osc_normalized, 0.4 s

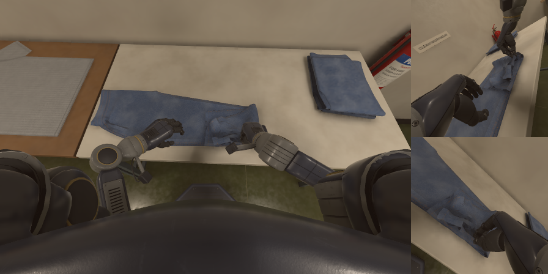R 320 -151 902, 0 0 -100, 100 4 0, 0, tips 16 43 125, 22 51 126, 7 51 126, -12 47 122, -28 49 109. L 323 109 932, 29 -30 -91, -64 65 -42, 36, tips 15 -21 124, 21 -72 125, 4 -72 125, -12 -72 122, -27 -74 109. Base. Head 0 66. Camera 91 -1 1458, 41 0 -91, 0 -100 0

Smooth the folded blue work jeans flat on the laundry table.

[0.035, 0.005, -0.062, 0.000, 0.000, 0.000, 1.00, 0.000, 0.000, 0.000, 0.000, 0.000, 0.000, 0.000, 0.000, 0.000, 0.000, 0.000, 0.000, 0.000, 0.000, 0.000, 0.012, -0.139, -0.020, 0.002, 0.003, -0.093, 0.26, 0.000, 0.000, 0.000, 0.000, 0.000, 0.000, 0.000, 0.000, 0.000, 0.000, 0.000, 0.000, 0.000, 0.000, 0.000, 0.000, 0.000, 0.000, 0.000, 0.000]
